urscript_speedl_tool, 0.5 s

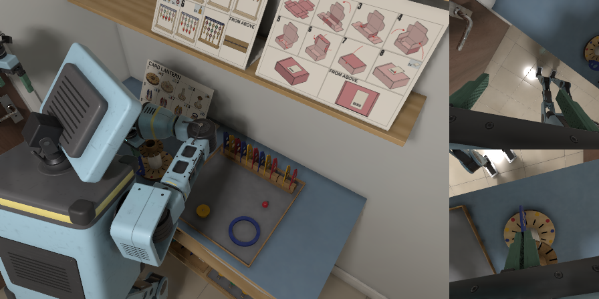R -363 985 815, 0 100 0, -81 0 59, 3. L -747 694 889, -1 100 0, 97 1 -26, 110. Base. Camera 1157, 0 76 65, 100 0 0

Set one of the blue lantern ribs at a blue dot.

speedl(in_tool([-0.031, -0.001, 0.003, 0.00, 0.00, 0.00]), a=5) # right
rq_move(255) # right
speedl(in_tool([0.000, 0.000, 0.000, 0.00, 0.00, 0.00]), a=5) # left
rq_move(0) # left
set_base([0.000, 0.000, 0.000])
